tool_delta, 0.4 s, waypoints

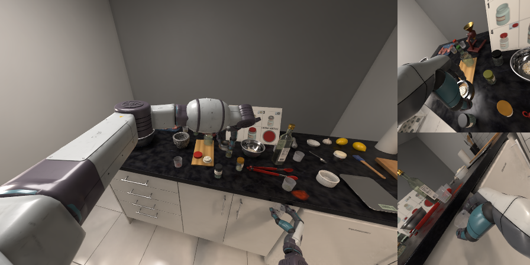R 423 710 393, -19 21 96, 98 0 20, 46, tips 21 24 153, 30 90 155, 6 91 155. L 164 460 648, -1 100 -1, 47 0 -88, 61, tips 21 -15 153, 30 -95 155, 6 -98 155. Base. Camera 1556, 0 51 86, 100 0 0

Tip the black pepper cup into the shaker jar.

R500500500500500500496t500502500i500499500m500499500 L481392524500500490485t503464493i499521496m501515496
